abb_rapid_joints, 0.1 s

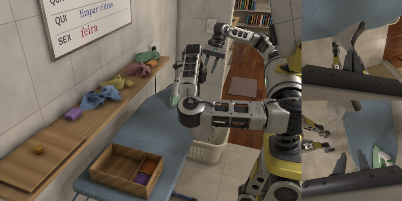R joints 84 81 -61 124 -69 87 -42, 354 -260 1150, 17 36 -92, 99 -7 15, 30. L joints 85 11 -67 96 94 -101 61, 375 -44 1123, -9 -20 -98, -41 -89 22, 2. Torso joints 485. Base. Camera 236 941 1653, 30 -81 -50, -94 -33 -2
T_ROB_R: MoveAbsJ [84.1,80.9,-61.1,124.1,-69.5,87.2,-41.6], vmax, fine, tool0;
T_ROB_R: g_MoveTo 30.2;
T_ROB_L: MoveAbsJ [84.9,11.1,-67.4,96.3,93.9,-100.9,60.9], vmax, fine, tool0;
T_ROB_L: g_MoveTo 2.0;
Set_torso [484.7];
Set_base [0.0,0.0,0.0];

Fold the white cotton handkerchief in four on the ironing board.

T_ROB_R: MoveAbsJ [84.7,80.2,-60.7,125.0,-69.1,87.2,-40.4], vmax, fine, tool0;
T_ROB_L: MoveAbsJ [88.3,12.7,-69.5,97.4,96.4,-100.0,52.6], vmax, fine, tool0;
T_ROB_L: g_MoveTo 3.4;
Set_torso [482.4];
